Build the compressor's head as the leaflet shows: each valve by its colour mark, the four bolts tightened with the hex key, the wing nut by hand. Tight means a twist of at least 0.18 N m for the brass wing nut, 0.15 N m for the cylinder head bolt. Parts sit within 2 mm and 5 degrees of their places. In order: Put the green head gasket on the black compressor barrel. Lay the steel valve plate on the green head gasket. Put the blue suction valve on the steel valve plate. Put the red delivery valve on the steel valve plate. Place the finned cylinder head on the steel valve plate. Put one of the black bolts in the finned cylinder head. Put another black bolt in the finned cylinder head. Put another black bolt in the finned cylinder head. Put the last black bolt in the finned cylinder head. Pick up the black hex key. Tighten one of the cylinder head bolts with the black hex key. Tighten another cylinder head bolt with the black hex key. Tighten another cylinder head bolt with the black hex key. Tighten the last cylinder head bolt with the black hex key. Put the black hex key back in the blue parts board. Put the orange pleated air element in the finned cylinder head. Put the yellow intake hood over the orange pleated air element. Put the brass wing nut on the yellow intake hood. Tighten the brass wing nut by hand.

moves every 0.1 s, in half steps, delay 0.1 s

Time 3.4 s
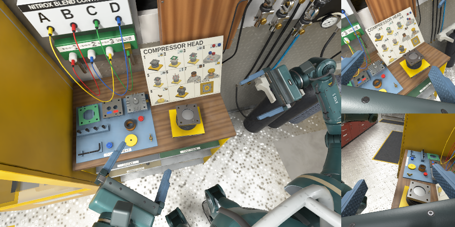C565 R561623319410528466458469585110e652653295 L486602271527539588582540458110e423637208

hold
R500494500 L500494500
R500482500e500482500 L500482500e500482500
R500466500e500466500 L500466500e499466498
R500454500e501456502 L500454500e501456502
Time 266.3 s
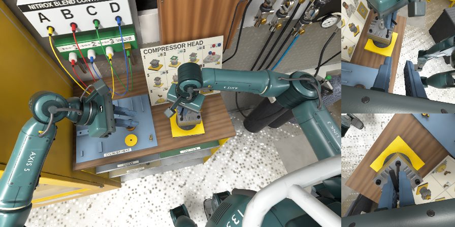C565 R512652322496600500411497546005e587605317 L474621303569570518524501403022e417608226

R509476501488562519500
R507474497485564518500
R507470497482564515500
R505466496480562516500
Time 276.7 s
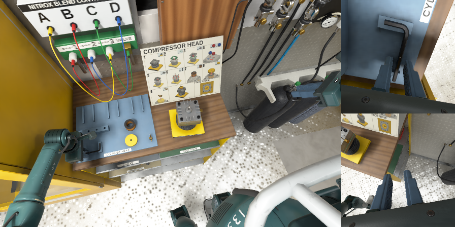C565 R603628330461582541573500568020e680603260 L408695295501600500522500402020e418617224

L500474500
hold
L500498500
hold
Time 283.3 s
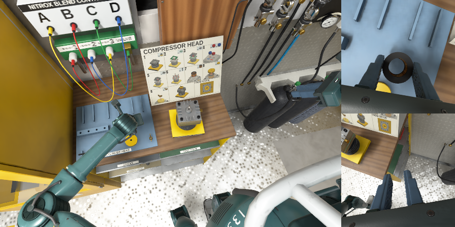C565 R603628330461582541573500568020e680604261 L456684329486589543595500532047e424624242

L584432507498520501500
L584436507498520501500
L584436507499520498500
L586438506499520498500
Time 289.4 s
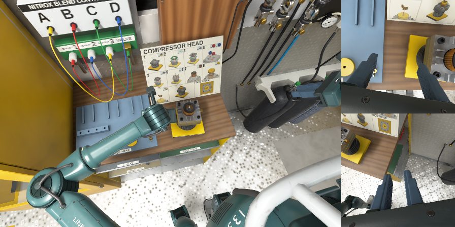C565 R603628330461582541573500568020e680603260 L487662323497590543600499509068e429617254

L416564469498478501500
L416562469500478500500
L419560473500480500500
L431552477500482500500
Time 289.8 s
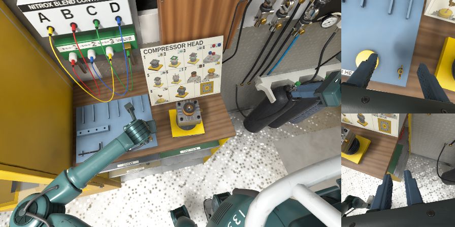C565 R603628330461582541573500568020e680603260 L468676316490591541597499525068e422621239

L446540482500486500500
L461528487498490501500
L475518490498492501500
L488508496
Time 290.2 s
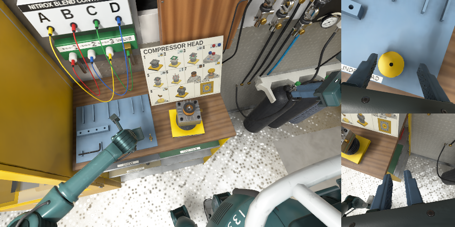C565 R603628330461582541573500568020e680603260 L455686312485591539593499536068e420622231

hold
hold
hold
L503518501
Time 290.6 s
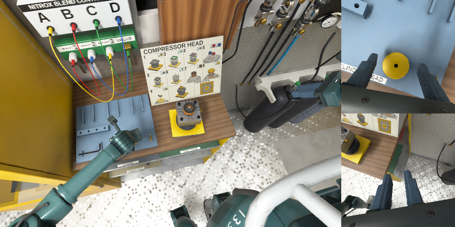C565 R603628330461582541573500568020e680603260 L454687311485591539593500538068e420622230

L503536501501500502500
L502542499e503508507
L503538501
L500528500
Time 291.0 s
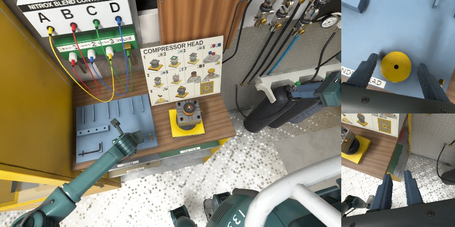C565 R603628330461582541573500568020e680604260 L454694311484591539593500538068e420624231

L500518500
L500508500
hold
hold
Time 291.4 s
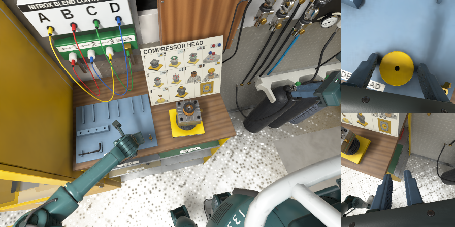C565 R603628330461582541573500568020e680604261 L454697311484591539593500538068e421626232

L500500500500502500497
hold
L500500500500500500497
hold
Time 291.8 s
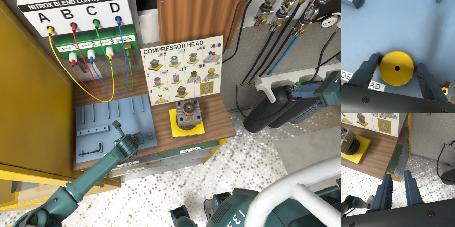C565 R603628330461582541573500568020e680604261 L454698311484591539593500537062e421626232

L500498500500500500497
hold
L500500500500500500497
hold
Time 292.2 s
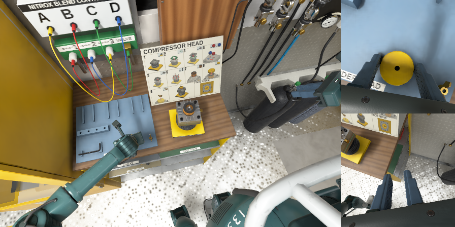C565 R603628330461582541573500568020e680604261 L454697311484591539593500537056e421626232

L500500500500500500497
hold
L500500500500500500497
L500500500500500500497
L500500500500500500497
hold
L500500500500500500497
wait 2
L500482500
L505460502
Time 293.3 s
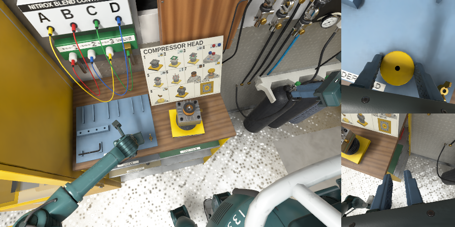C565 R603628330461582541573500568020e680604261 L454697311484591539593500537055e421626232

L529442510500506500500
L554432518500514500500
L572428527500520500500
L579434528498522501500
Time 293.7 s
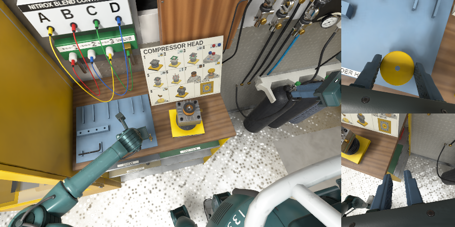C565 R603628330461582541573500568020e680604261 L462683314487591540595500530055e421623235

L581436529498522501500e521484563
L581436529500520500500e526480565
L584436531500520500500
L583440529497522499500
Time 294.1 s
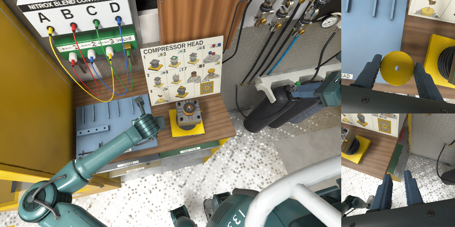C565 R603628330461582541573500568020e680603261 L481669321493591542599501514055e426620248

L586442530499524498500
L588444531502524499500
L589454533503522501500
L591466532502522499500
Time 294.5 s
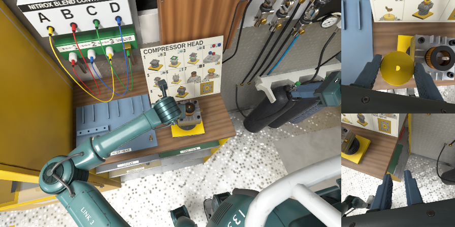C565 R603628330461582541573500568020e680603261 L500656328501591542600500496055e435616263

L583482529502522499500e556486552
L567496524502518499500
L542504516502512499500
L524506508502508499500
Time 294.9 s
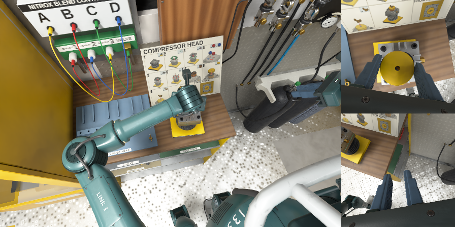C565 R603628330461582541573500568020e680604261 L517653334507591542598501482055e447613274

L511506502
L503502501
hold
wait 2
L500506500
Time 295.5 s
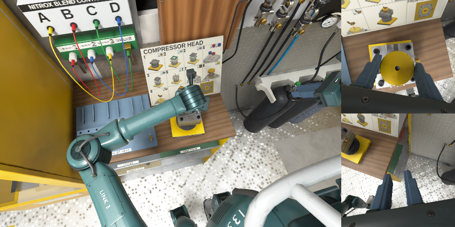C565 R603628330461582541573500568020e680604261 L519654334508590542598501479055e449614276

L498510501498500501500
L498512501
L500512500
L499510498
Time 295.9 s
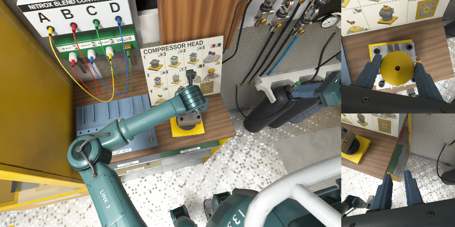C565 R603628330461582541573500568020e680604261 L519656335508591542598501479055e449615276

L499510498
L500510500
L500510500
L500512500
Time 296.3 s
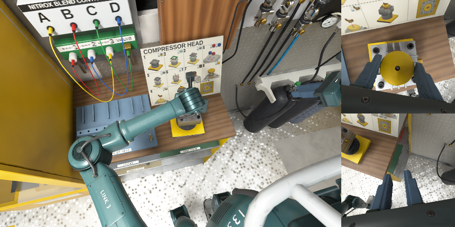C565 R603628330461582541573500568020e680604261 L519658334508591541598501479055e449616275

L500512500
L500510500
L500508500
hold
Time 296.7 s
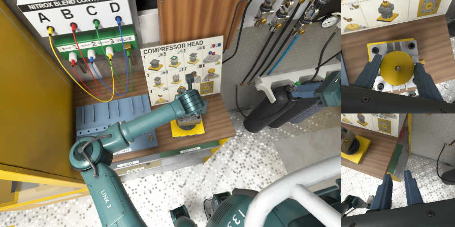C565 R603628330461582541573500568020e680604261 L519661335508591542598501479055e449617275

hold
L500500500500500500511
hold
hold
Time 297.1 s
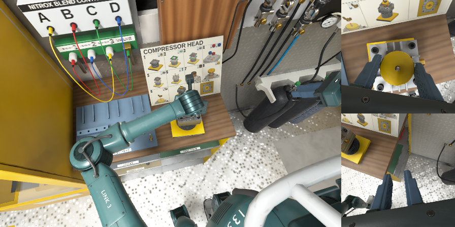C565 R603628330461582541573500568020e680604261 L519661335508591542598501479060e449618275

hold
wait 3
L500496500
L500488500
L500480500
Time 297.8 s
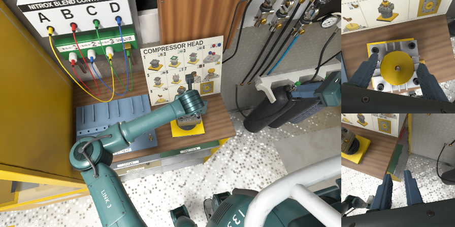C565 R603628330461582541573500568020e680604261 L519661335508591542598501479066e449617275

L500476500
L500480500
hold
hold
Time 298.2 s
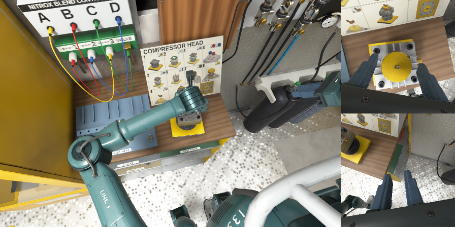C565 R603628330461582541573500568020e680604261 L519656335508591542598501479066e449615276

L500498500500500500497
L495486498497496499500
L485476493495492498500
L458482479486482497497
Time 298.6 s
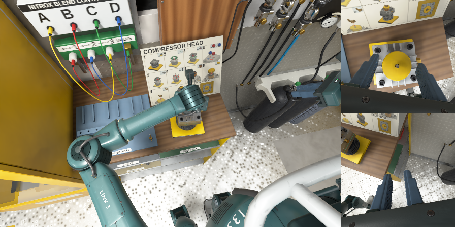C565 R603628330461582541573500568020e680604261 L518654334508591541598500481063e449615276

L434494465478472493500
L421508459476466492497
L418522458474464493500
L423540460475464496497
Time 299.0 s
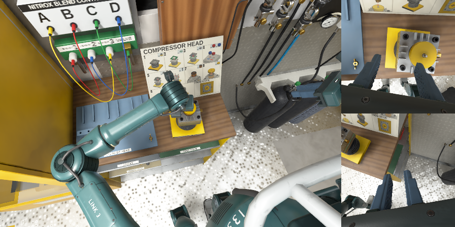C565 R603628330461582541573500568020e680604261 L503654326505596527600493504057e441614270

L428556463476466498500
L439568467478470500497
L447576473483474500500
L453580477485478501497e483520472
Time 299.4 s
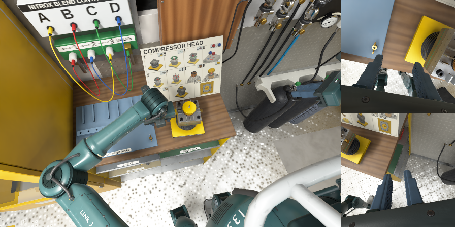C565 R603628330461582541573500568020e680604261 L488667319502599511595494529051e434619261

L457580477487480500500e489522476
L465570481490484502497
L471556485492486501500
L481538490494490500497
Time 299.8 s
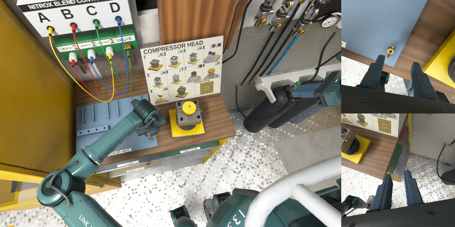C565 R603628330461582541573500568020e680603260 L479683314501600503590498543045e431624255

L487524494496494501500
L492512496498498501497
hold
L500498500500500500497
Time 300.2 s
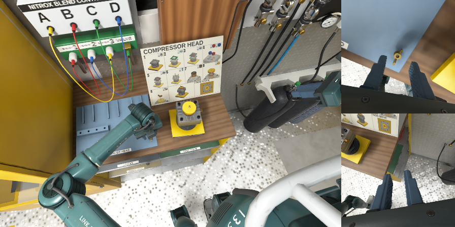C565 R603628330461582541573500568020e680603260 L477688313501600500589500547039e431626254

hold
L503500501500500500497
hold
L500500500500500500497
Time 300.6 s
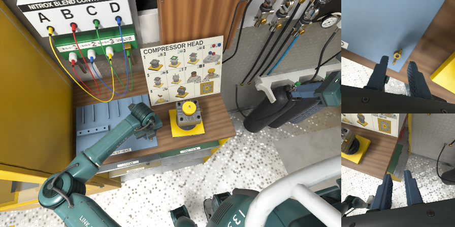C565 R603628330461582541573500568020e680603260 L477688313501600500588500547033e431626254

hold
L500500500500502500497
L500504500500506500500
L500508500500512500500
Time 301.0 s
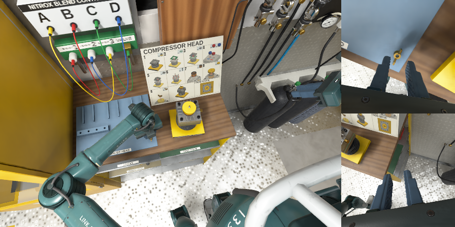C565 R603628330461582541573500568020e680603260 L477688313501600500589500546027e431626254

L499512498501520502500
L499514498501526502500
L499518498500526500500
L499520498500522500503
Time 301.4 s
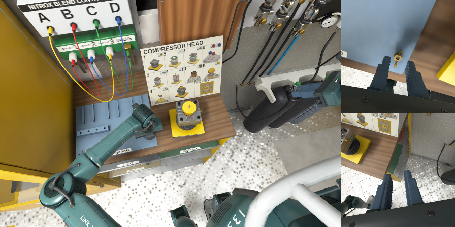C565 R603628330461582541573500568020e680603260 L477691312500600500595500531027e431627254

L499524498500514500500
L500528500500506500497
L500524500
L502514499502500499497
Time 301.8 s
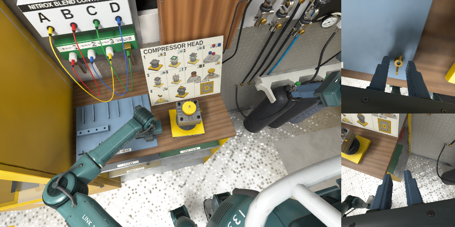C565 R603628330461582541573500568020e680603260 L477697312500600500598500522026e432629254

L500506500
hold
hold
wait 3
L500500500500500500475
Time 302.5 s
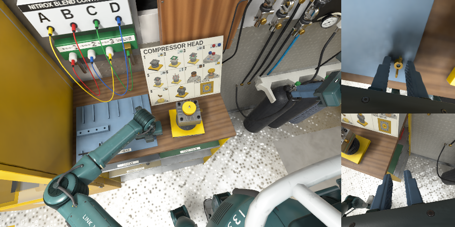C565 R603628330461582541573500568020e680603260 L477698312500600501598500522025e432630253

hold
hold
hold
hold
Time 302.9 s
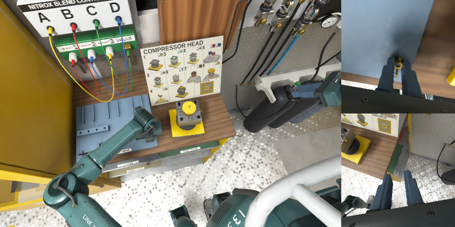C565 R603628330461582541573500568020e680603260 L477698312500600501598500522013e432630253

hold
L502474499500476500500
L505446502500454500500
L521426511500448500500
L540420521498446501500
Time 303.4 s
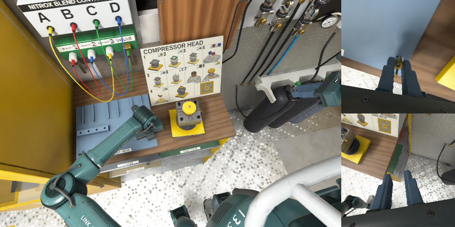C565 R603628330461582541573500568020e680603260 L478690313500600501590500543013e431628254

L555420527498446501500
L558422530500446500500e534472551
L558422530500446500500
L558422530500446500500
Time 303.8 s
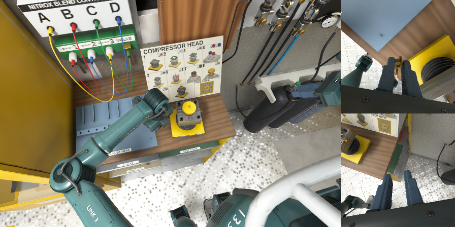C565 R603628330461582541573500568020e680603261 L490672319500600500565500576013e437623263

L561424531500446500500
L563430532500446500500
L570448534500446500500
L571470535500446500500e561464543
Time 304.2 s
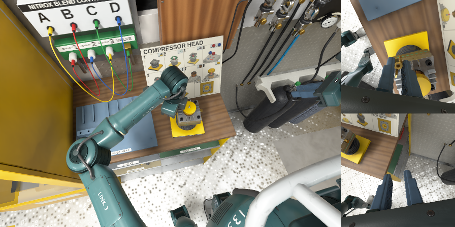C565 R603628330461582541573500568020e680603260 L504656326499600500529500596013e448616275

L563488532500446500500e553466534
L550500526502448499500
L533504515502462499500
L521502509502478499500
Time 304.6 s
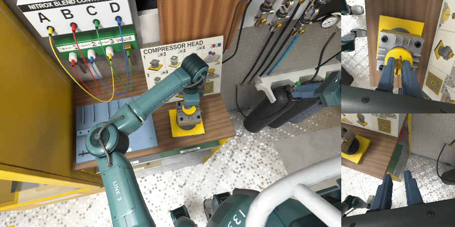C565 R603628330461582541573500568020e680603260 L517654332499600500489500599013e460611283

hold
L503502501500498500500
hold
hold
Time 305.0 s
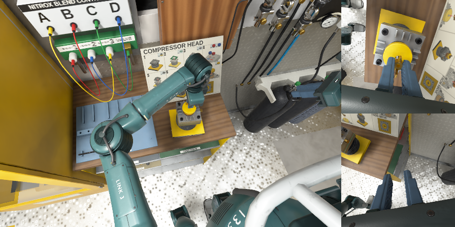C565 R603628330461582541573500568020e680603260 L518654333500600500483500599013e463611284

hold
L500502500
L500506500
L499510498499500498500
L499512498
L500512500
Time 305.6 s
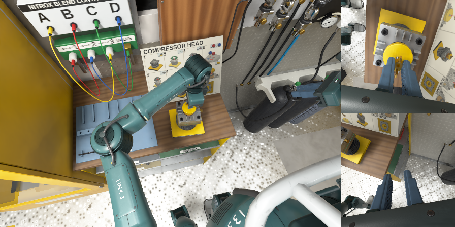C565 R603628330461582541573500568020e680603260 L518655333500600500483500599013e463612284

L500512500
L500512500
L500508500
L500500500
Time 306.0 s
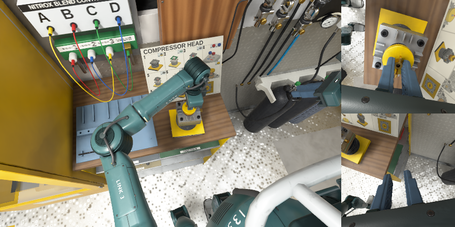C565 R603628330461582541573500568020e680603260 L518658333500600500483500599013e463613283

hold
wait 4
L500500500500546500500
L498500501500592500500
L498500501500606500500
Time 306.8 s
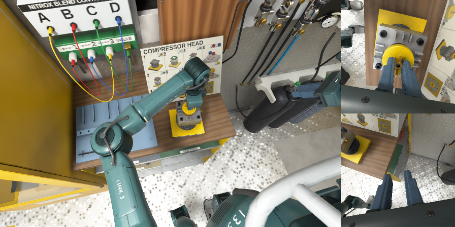C565 R603628330461582541573500568020e680603260 L518658333500600500497500600013e463613283

L498500501501608502500
L498500501501608502500
L498500501500608500500
L498500501500610500500
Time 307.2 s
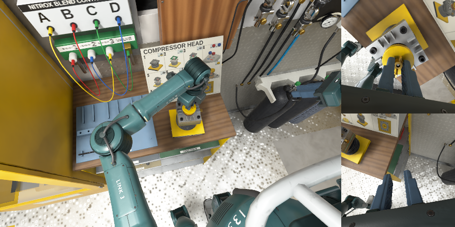C565 R603628330461582541573500568020e680603260 L518658333500600500571500570013e462612283

L498500501500610500500
L498500501500608500500
L498500501501608502500
L498500501501610502500
